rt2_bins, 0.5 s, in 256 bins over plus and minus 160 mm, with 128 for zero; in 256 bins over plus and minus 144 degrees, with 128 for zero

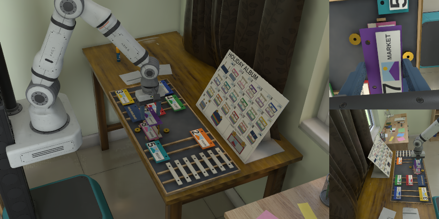R 446 -173 100, 0 0 -100, -100 1 0, 57. Camera -32 -1389 1112, 32 73 -60, 92 -40 1

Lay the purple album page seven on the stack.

0 128 129 113 128 128 128 157
